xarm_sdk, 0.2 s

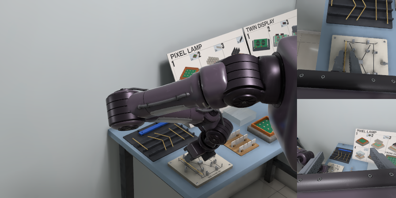R 429 -10 463, 49 79 -37, 85 -53 -2, 110. L 377 283 52, 46 32 -83, 58 -82 0, 13. Base. Camera -803 468 991, 86 -3 -51, -4 -100 0
right.set_servo_cartesian([429.3, -10.1, 463.0, -177.5, -68.3, 55.6])
right.set_gripper_position(850)
left.set_servo_cartesian([377.1, 282.7, 51.5, 179.9, -34.2, 35.5])
left.set_gripper_position(100)
base.move(0.0, 0.0, 0.0)

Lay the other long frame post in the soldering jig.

right.set_servo_cartesian([428.8, -10.2, 463.1, -177.5, -68.4, 55.6])
left.set_servo_cartesian([412.0, 283.5, 68.9, 179.9, -34.6, 35.9])
base.move(0.1, -0.2, 0.0)
